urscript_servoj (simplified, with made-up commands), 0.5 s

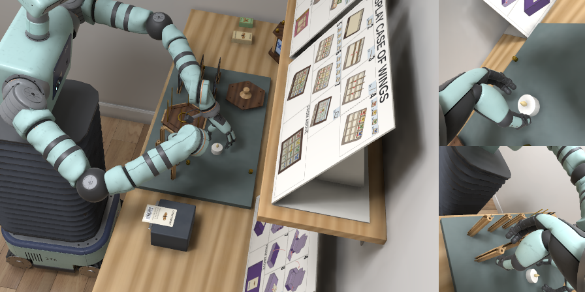R joints 66 51 -33 83 152 -126 -29, 506 -201 950, -1 1 -100, -47 88 1, 34, tips 13 16 105, 20 62 105, 5 63 105. L joints 100 19 -86 59 88 -68 75, 634 -64 888, -7 2 -100, -97 24 7, 50, tips 13 -8 105, 20 -71 105, 5 -71 105. Torso joints 203. Base. Camera 636 -1214 2199, 0 65 -76, 99 10 9
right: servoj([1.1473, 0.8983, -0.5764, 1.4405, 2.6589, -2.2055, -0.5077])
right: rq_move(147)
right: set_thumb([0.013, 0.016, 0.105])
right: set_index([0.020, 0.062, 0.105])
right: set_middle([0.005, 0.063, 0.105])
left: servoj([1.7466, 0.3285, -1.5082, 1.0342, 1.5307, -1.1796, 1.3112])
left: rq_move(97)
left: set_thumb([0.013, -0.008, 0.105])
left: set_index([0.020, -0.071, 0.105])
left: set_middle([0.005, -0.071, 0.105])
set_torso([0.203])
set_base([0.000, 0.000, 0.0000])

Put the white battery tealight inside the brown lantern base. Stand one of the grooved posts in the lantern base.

right: servoj([1.0898, 0.8605, -0.5644, 1.4316, 2.5756, -2.1798, -0.5587])
right: rq_move(202)
right: set_thumb([0.013, 0.025, 0.105])
right: set_index([0.020, 0.052, 0.105])
right: set_middle([0.005, 0.055, 0.105])
left: servoj([1.7113, 0.2934, -1.5575, 0.9939, 1.4923, -1.1077, 1.3076])
left: rq_move(153)
left: set_thumb([0.013, -0.017, 0.105])
left: set_index([0.020, -0.061, 0.105])
left: set_middle([0.005, -0.061, 0.105])
set_base([0.000, 0.000, -0.0002])
